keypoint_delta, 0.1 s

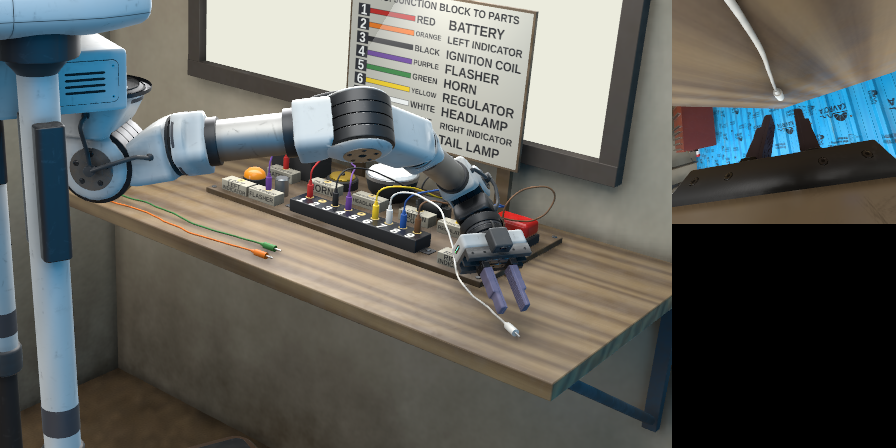R 307 681 1472, 28 55 -79, 94 0 33, 29. Base. Camera 727, 2 36 93, 100 -5 0

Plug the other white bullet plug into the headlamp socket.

R500504500509501503492501497 B500500500
